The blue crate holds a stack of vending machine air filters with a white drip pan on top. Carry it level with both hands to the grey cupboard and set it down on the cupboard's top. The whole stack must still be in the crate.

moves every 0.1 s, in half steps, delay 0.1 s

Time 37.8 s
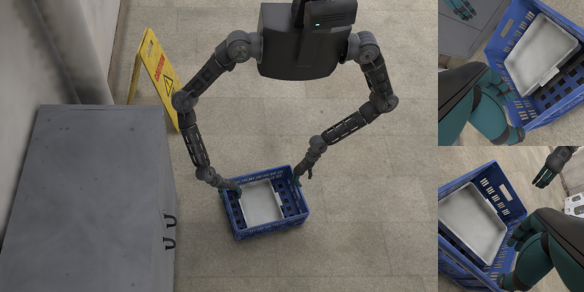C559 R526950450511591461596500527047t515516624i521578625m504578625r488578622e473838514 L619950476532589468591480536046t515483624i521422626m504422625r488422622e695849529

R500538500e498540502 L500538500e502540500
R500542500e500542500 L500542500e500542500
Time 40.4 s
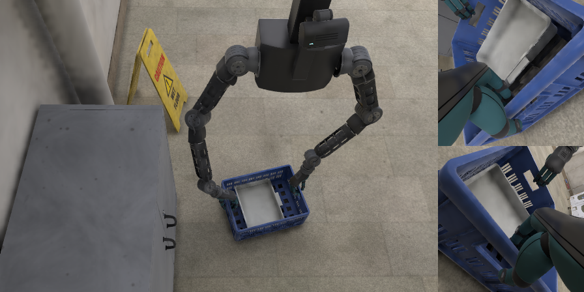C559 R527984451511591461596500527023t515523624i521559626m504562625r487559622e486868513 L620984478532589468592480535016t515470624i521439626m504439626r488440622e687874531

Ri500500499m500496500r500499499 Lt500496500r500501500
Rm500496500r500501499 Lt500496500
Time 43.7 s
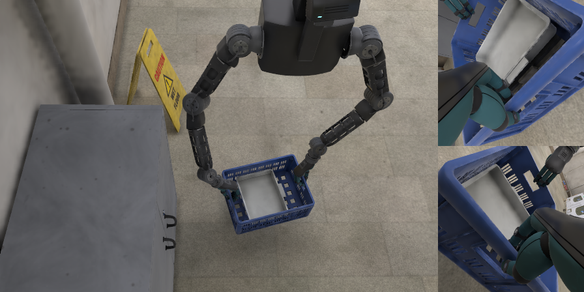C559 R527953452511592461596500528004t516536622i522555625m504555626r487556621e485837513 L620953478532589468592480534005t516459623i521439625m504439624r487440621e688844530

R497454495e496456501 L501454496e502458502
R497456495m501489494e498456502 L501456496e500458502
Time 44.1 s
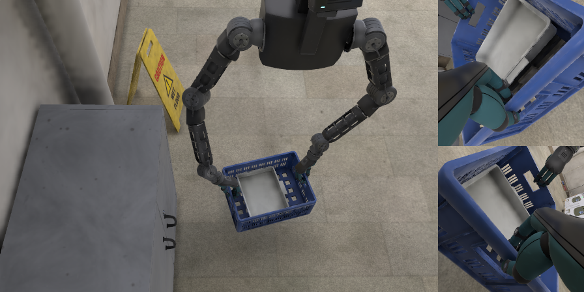C559 R527945452511591461596500528004t516536622i522555625m504555626r487556621e485830513 L620945478532589468592480534005t516459623i521439625m504439624r487440621e688837531

R499454496e496456501 L501456496e502458500
R499454496e494456501 L501454496e502458500
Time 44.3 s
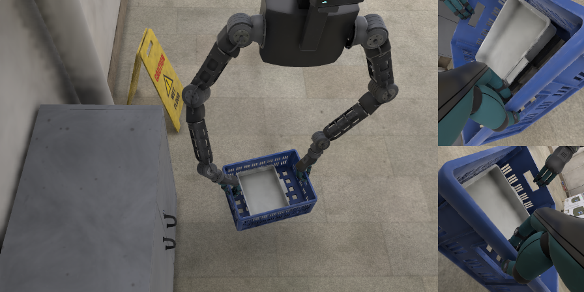C559 R527940452511592461596500528004t516536622i522555625m504555625r487556621e485824513 L620940478532589468592480534005t516459623i521439625m504439624r487440621e688831530

R497454495e494456501 L501454496e502458500
R497454495e496458501 L501456496e502458500
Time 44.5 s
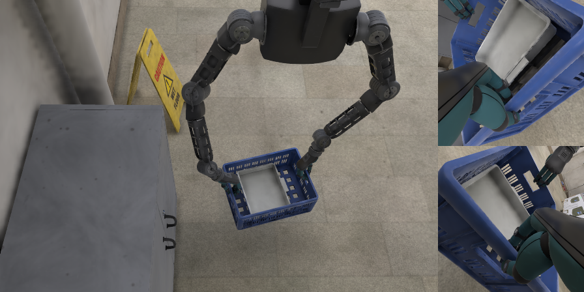C559 R527936452511591461596500528004t516536622i522555625m504555625r487556621e485822513 L621936478532589468592480534005t516459623i521439625m504439624r487440621e688828530

R497454495e496456501 L500456498e502458500
R499456496e496456501 L500456498e502458502
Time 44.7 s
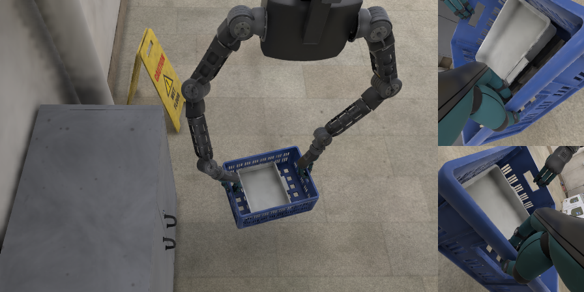C559 R527931452511592461596500528004t516536622i522555625m504555625r487556621e485815513 L620931478532589468592480534005t516459623i521439625m504439624r487440621e688822530

R499460496e502460500 L501460496e498460502
R499468496e511466498 L501470496e492464500
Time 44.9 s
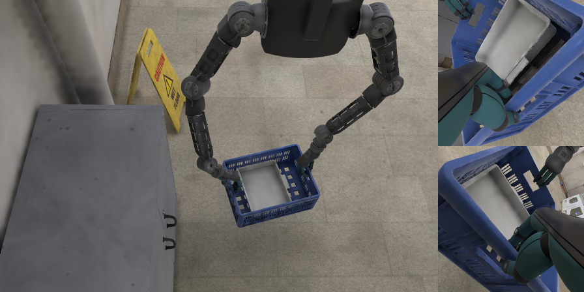C559 R527928452511591461596500528004t516536622i522555625m504555625r487556621e485813513 L620928478532589468592480534005t516459623i521439625m504439624r487440621e688820531

R499480496e506478499 L501480496e496476501
R497490495e498490500 Le500492502
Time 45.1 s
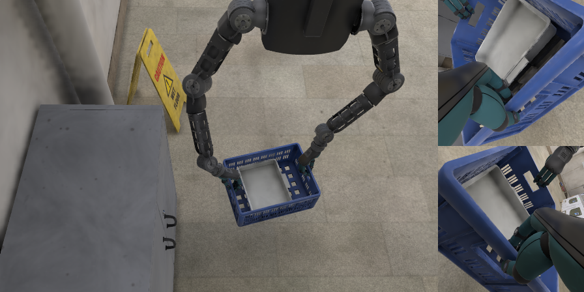C559 R527925452511592461596500528004t516536622i522555625m504555625r487556621e487809513 L621925478532589468592479534005t516459623i521439625m504439624r487440621e687816530

L500494498
hold
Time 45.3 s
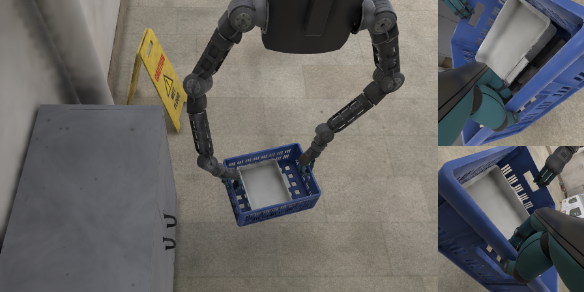C559 R527925452511592461596500528004t516536622i522555625m504555625r487556621e487808513 L621925478532589468592479534005t516459623i521439625m504439624r487440621e687815531

hold
R497490493 L501492496t502475488m500508497
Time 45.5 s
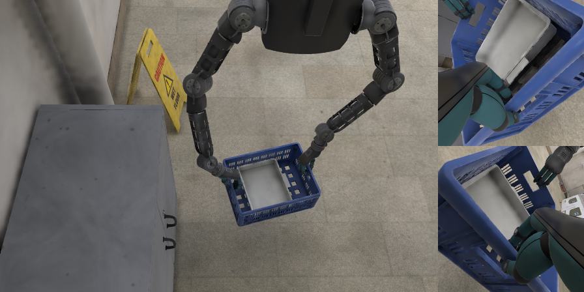C559 R527925452511592461596500528004t516536622i522555625m504555625r487556621e487809513 L621925478532589468592480534005t516459623i521439625m504439624r487440621e687815531

R502478490500502500500 L506480489
R505462487500504500500 L510464482
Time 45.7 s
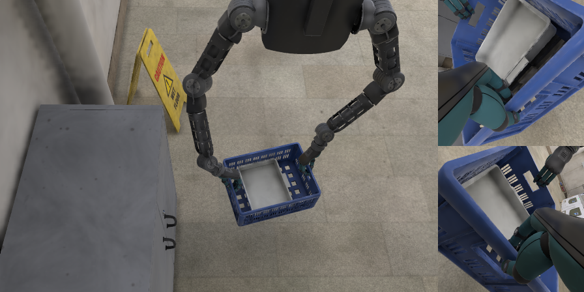C559 R528924452511592461596500527004t516536622i522555625m504555625r487556621e487808513 L621924478532589468592480534005t516459623i521439625m504439625r487440621e687815531

R510444482498504500500 L516444472498502500500
R512428478498506500500 L519428465498504500500
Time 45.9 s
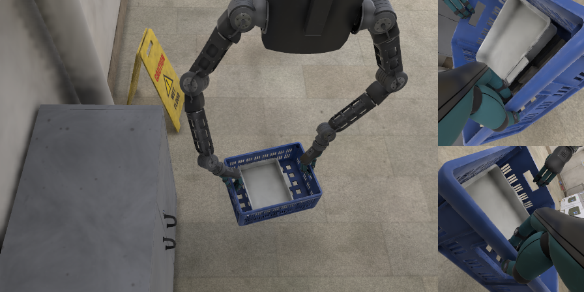C559 R529919451511591461597500526004t516536622i522555625m504555625r487556621e481805513 L622919476531589468592480533005t515459623i521439625m504439625r487440621e692812529

R515412476500506500500 L522412459500504500500
R515402476500508500500 L523402454500506500500
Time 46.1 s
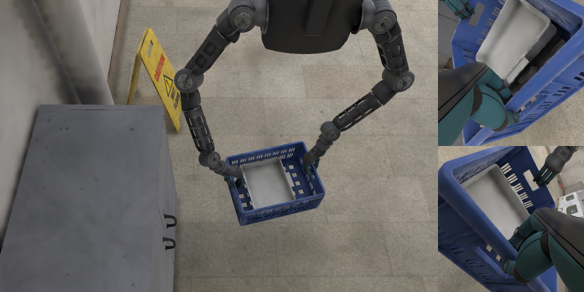C559 R530913449510591461597500524004t516536622i522555625m504555625r487556621e479803513 L624913473531589467593480532005t515459623i521439625m504439625r487440621e694810528

R515396476500508500500 L523396454500506500500e559442460
R514394480500508500500 L523396458500506498500e554440462
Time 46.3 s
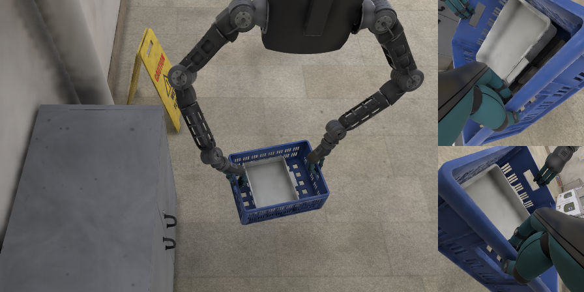C559 R532903447509591461598500522004t516536622i522555625m504555625r487556621e472797512 L626903468530589466593480530005t515459623i521439625m504439625r487440621e701805524

R512394482500508500500 L520394459500506498500e549440469
R511394484500508498500 L518394461500506500500e544440474
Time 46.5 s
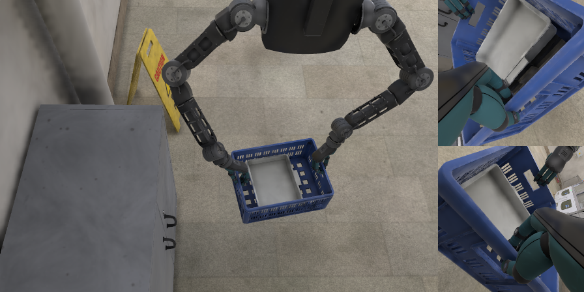C559 R534892445507592460598500520004t516536622i522555625m504555625r487556621e467790511 L628892464530589466594479527005t515459623i521439625m504439625r487440621e706799520

R509392485500508498500 L517394463498506500500
R509392487498508500500 L517392463498506500500
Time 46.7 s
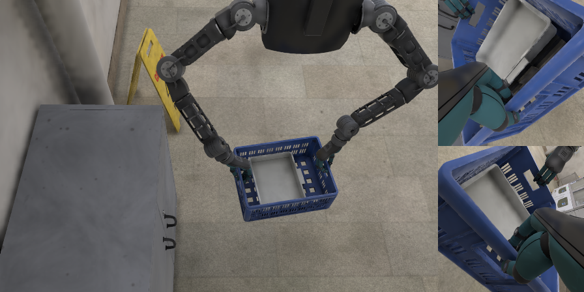C559 R535882444507592461599500517004t516536622i522555625m504555625r487556621e463783510 L630882461528589465595480525005t515459623i521439625m504439625r487440621e711793517

R509392487498508500500m501488494 L515390464500506500500
R509392487500508500500 L515390464500506500500
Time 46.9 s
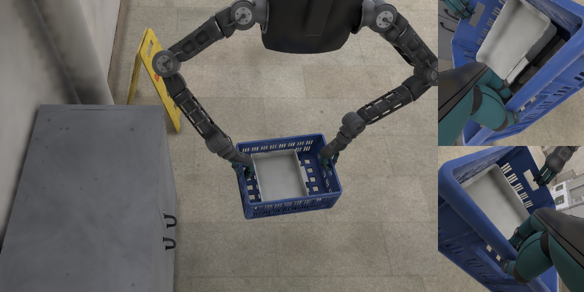C559 R536868443506591460599500514004t516536622i522555625m504555625r487556621e457774510 L632868457527589464595480522005t515459623i521439625m504439625r487440621e716784514

R509390487500508500500 L515390466500506500500
R508388489500508500500 L514390470500506500500
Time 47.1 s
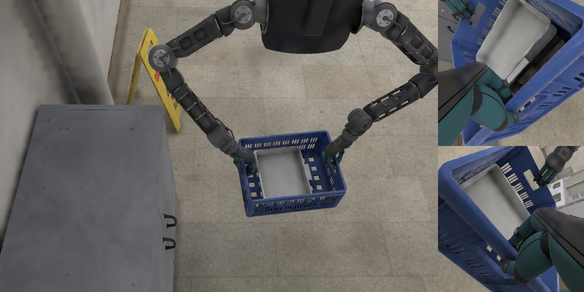C559 R537860442505591460599500512004t516536622i522555625m504555625r487556621e456771510 L633860454526589464596480520005t515459623i521439625m504439625r487440621e718781514

R508388491500506500500 L512388472498504500500
R505388493500506500500 L512388472498504500500
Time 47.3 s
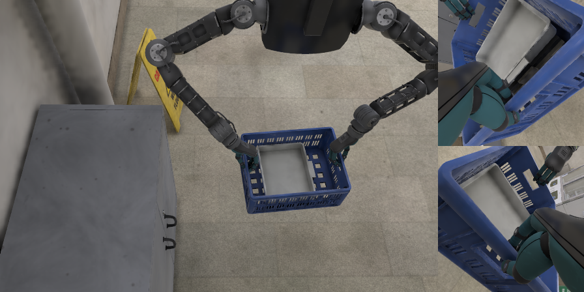C559 R538846442504591460600500509004t516536622i522555625m503555625r487556621e453764512 L635846451525589463596480517005t515459623i521439625m504439625r487440621e721773513

R505388493500506500500 L511388474500504500500
R505388493500506500500 L509386477500504500500
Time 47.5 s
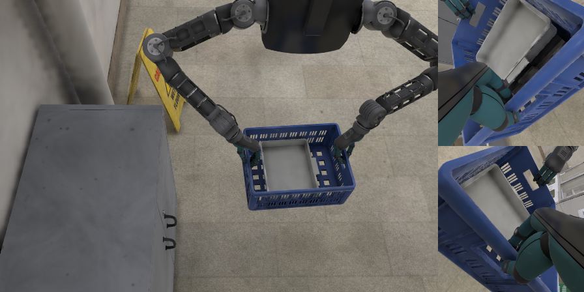C559 R539837441503592460600500508004t516536622i522555625m503555625r487556621e452762513 L635838449525589463597480516005t515459623i521439625m504439625r487440621e722770512

R505388493500506500500 L508386479498504498500
R505388495500506500500 L508386481498504500500
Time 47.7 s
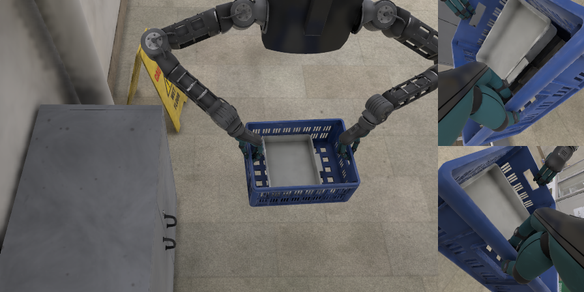C559 R540826441502592460600500506004t516536622i522555625m503555625r487556621e451759514 L636826447524589462597480514005t515459623i521439625m504439625r487440621e724766512

R505386497498506500500 L508386481500504500500e511456494
R505386497 L507384485
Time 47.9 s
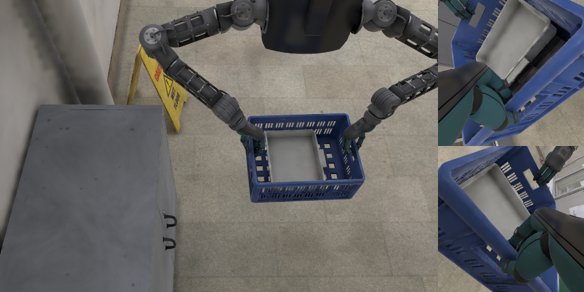C559 R540812441502591460600500504004t516536622i522555625m503555625r487556621e449754516 L637812445523589462597480512005t516459623i521439625m504439625r487440621e725760511

R502386498500504500500 L507384487498502500500
R502386498 L504384489498502500500
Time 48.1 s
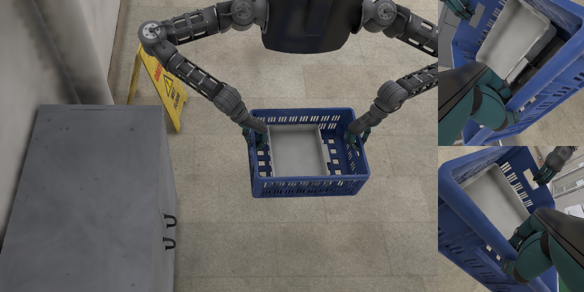C559 R541801441501591460600500503004t516536622i522555625m503555625r487556621e449751516 L638801444523589462597480511005t515459623i521439625m504439625r487440621e726756510

R502386498 L505384493
R503384496 L505384495
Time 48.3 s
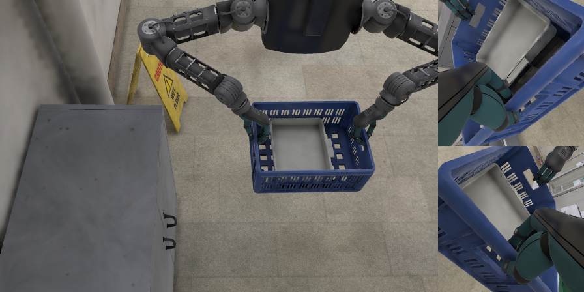C559 R541792441501592460600500502004t516536622i522555625m503555625r487556621e449750516 L638792443523589461597479510005t515459623i521439625m504439625r487440621e726755509

R502384498 L505384497
R502386498i498483493m501487493e501476482 L504384499
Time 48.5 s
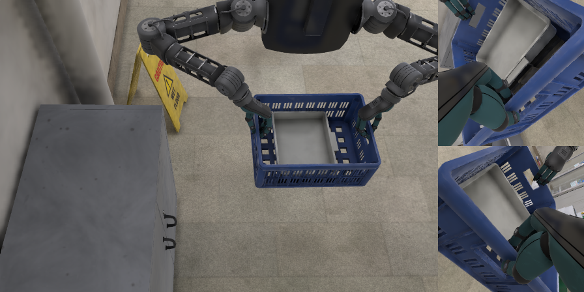C559 R542778441501592460600500502004t516536622i522555625m503555625r487556621e449748514 L639778443523589461597479510005t515459623i521439625m504439625r487440621e725751507

R500386500 L502384502
R500386502 L501388504e489466471
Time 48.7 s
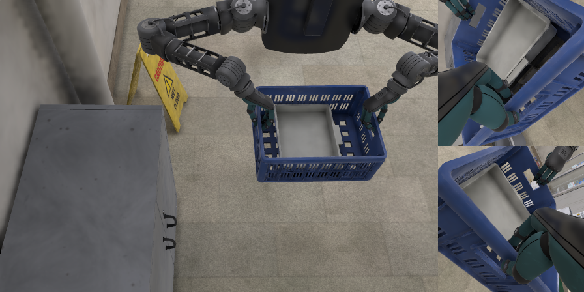C559 R542769441501592460600500502004t516535622i522555625m503555625r487556621e450746512 L639769443523589461597479510005t516459623i521439625m504439625r487440621e724749505

R499398504 L501398504e489464473
R499414504 L501412504
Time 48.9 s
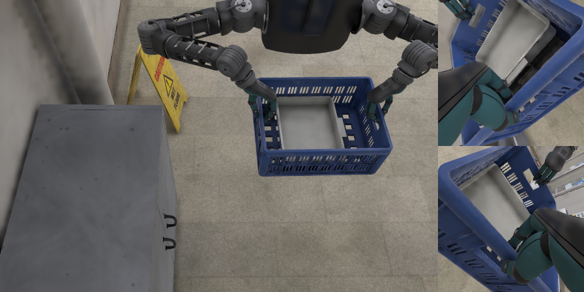C559 R542756442501592460600500502004t516535623i522554625m502555625r487556621e451743508 L639756444523589461597479510005t516459623i521439626m504439625r487440621e723744501

R500434502 L502432502
R498450502 L502450502
